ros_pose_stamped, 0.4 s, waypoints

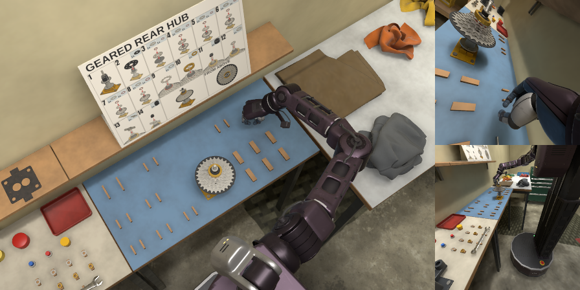R 450 -413 885, 5 -3 -100, 66 75 1, 1, tips 14 29 102, 14 47 102, 5 36 61, -8 34 54, -18 33 49. Base. Camera 16 119 2256, 30 -26 -92, -67 -74 -1
pose: {position: {x: 0.4497, y: -0.4133, z: 0.8848}, orientation: {x: 0.352, y: 0.936, z: -0.007, w: 0.029}}
gripper: {position: 0.0008}
thumb: {thumb_x: 0.0139, thumb_y: 0.0286, thumb_z: 0.1023}
index: {index_x: 0.0144, index_y: 0.0475, index_z: 0.1023}
middle: {middle_x: 0.0053, middle_y: 0.0364, middle_z: 0.0610}
ring: {ring_x: -0.0079, ring_y: 0.0337, ring_z: 0.0541}
little: {little_x: -0.0179, little_y: 0.0332, little_z: 0.0489}
base: {forward: 0.0000, left: 0.0000, turn_left: 0.000}

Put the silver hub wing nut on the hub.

pose: {position: {x: 0.4682, y: -0.4792, z: 0.8443}, orientation: {x: 0.349, y: 0.936, z: -0.016, w: 0.041}}
gripper: {position: 0.0168}
thumb: {thumb_x: 0.0127, thumb_y: 0.0183, thumb_z: 0.1043}
index: {index_x: 0.0131, index_y: 0.0599, index_z: 0.1051}
middle: {middle_x: 0.0053, middle_y: 0.0364, middle_z: 0.0627}
ring: {ring_x: -0.0079, ring_y: 0.0336, ring_z: 0.0560}
little: {little_x: -0.0173, little_y: 0.0327, little_z: 0.0498}
